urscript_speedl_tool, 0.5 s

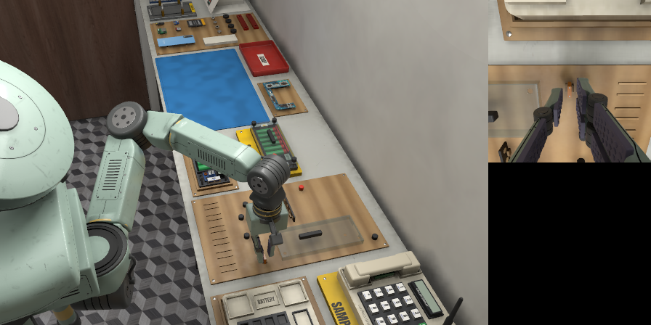R 51 914 708, 0 100 0, -97 0 -24, 17. Base. Camera 1783, 0 67 75, 100 0 0

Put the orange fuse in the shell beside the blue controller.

speedl(in_tool([0.000, 0.000, 0.027, 0.00, 0.00, 0.00]), a=5)
rq_move(255)
set_base([0.000, 0.000, 0.000])
